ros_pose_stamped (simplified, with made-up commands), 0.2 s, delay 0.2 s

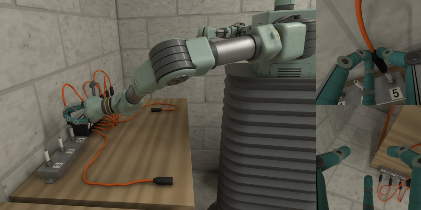R 433 -420 187, 54 -10 -84, 14 99 -3, 70, tips 0 -43 147, 37 22 147, -37 21 147. L 766 286 146, 97 12 -19, 14 -99 8, 6, tips 0 23 144, 4 3 145, -4 0 147. Base. Camera 270 898 425, 23 -91 -34, -97 -23 -4
right_pose: {position: {x: 0.4334, y: -0.4203, z: 0.1874}, orientation: {x: 0.064, y: 0.956, z: -0.034, w: 0.283}}
right_gripper: {position: 0.0698}
right_thumb: {thumb_x: 0.0000, thumb_y: -0.0427, thumb_z: 0.1466}
right_index: {index_x: 0.0375, index_y: 0.0218, index_z: 0.1466}
right_middle: {middle_x: -0.0371, middle_y: 0.0210, middle_z: 0.1469}
left_pose: {position: {x: 0.7662, y: 0.2861, z: 0.1458}, orientation: {x: -0.766, y: -0.079, z: -0.638, w: 0.015}}
left_gripper: {position: 0.0059}
left_thumb: {thumb_x: 0.0000, thumb_y: 0.0235, thumb_z: 0.1441}
left_index: {index_x: 0.0040, index_y: 0.0031, index_z: 0.1455}
left_middle: {middle_x: -0.0043, middle_y: -0.0002, middle_z: 0.1465}
base: {forward: 0.0000, left: 0.0000, turn_left: 0.000}

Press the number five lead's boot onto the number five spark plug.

right_pose: {position: {x: 0.4335, y: -0.4204, z: 0.1874}, orientation: {x: 0.064, y: 0.956, z: -0.034, w: 0.283}}
right_gripper: {position: 0.0697}
right_thumb: {thumb_x: 0.0000, thumb_y: -0.0426, thumb_z: 0.1468}
right_index: {index_x: 0.0375, index_y: 0.0216, index_z: 0.1472}
right_middle: {middle_x: -0.0371, middle_y: 0.0211, middle_z: 0.1469}
left_pose: {position: {x: 0.7658, y: 0.2846, z: 0.1272}, orientation: {x: -0.764, y: -0.088, z: -0.639, w: 0.006}}
left_gripper: {position: 0.0443}
left_thumb: {thumb_x: 0.0000, thumb_y: -0.0057, thumb_z: 0.1270}
left_index: {index_x: -0.0370, index_y: 0.0208, index_z: 0.1006}
left_middle: {middle_x: 0.0372, middle_y: 0.0208, middle_z: 0.0997}
base: {forward: 0.0000, left: 0.0000, turn_left: -0.001}
